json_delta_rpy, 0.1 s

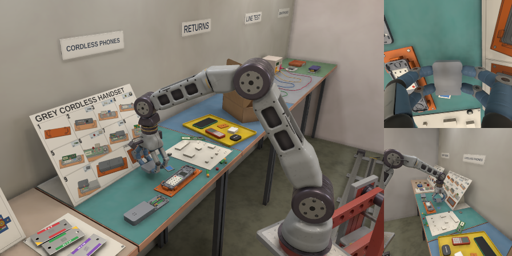R 684 -441 837, -2 1 -100, 29 -96 -1, 46, tips 18 -32 135, 18 31 132, -18 31 132, -18 -31 132. Base. Camera 1078 524 1467, -46 -79 -41, -87 50 2

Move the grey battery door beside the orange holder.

{"arm": {"position": {"x": 9.5, "y": 6.0, "z": -5.0}, "rotation": {"roll": -0.2, "pitch": -0.3, "yaw": 2.8}, "grip": 0.25}}
